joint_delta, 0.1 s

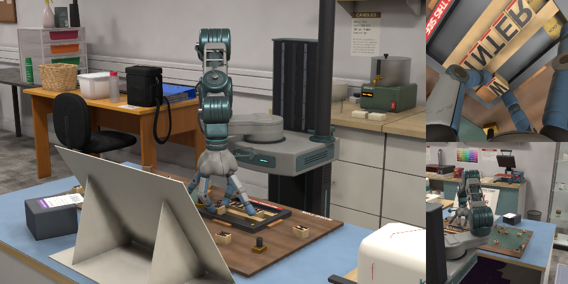R joints 39 -81 41 88 -2 52 45, 511 198 47, -2 0 -100, 100 -2 -2, 29, tips 0 -24 158, 116 0 145, 0 24 157, -119 0 143. Torso joints 571. Base. Camera 1594 1189 585, -71 -66 -24, -68 73 -1

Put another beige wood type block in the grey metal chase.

R502496499504506495498484t500502499i500500500m500497499r500500500
